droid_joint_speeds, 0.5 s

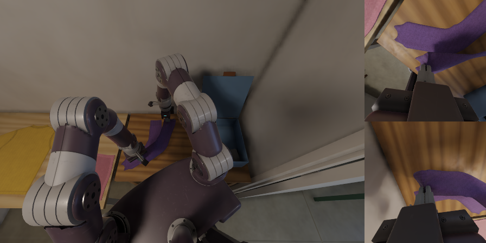R joints 5 45 20 93 -1 22 120, 461 -226 117, -1 0 -100, -83 56 1, 5. L joints -32 36 26 114 1 5 34, 321 25 117, 0 0 -100, 4 -100 0, 2. Torso joints 790. Base. Head -33 58. Camera 1 -39 872, 44 -29 -85, -54 -84 0

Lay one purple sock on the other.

[-0.26, 0.40, -0.11, -0.44, 0.02, 0.15, 0.17, 0.93, 0.37, 0.28, 0.02, -0.20, 0.12, -0.11, -0.43, 1.00, 0.000, 0.000, 0.000, 0.000, 0.00, 0.00]
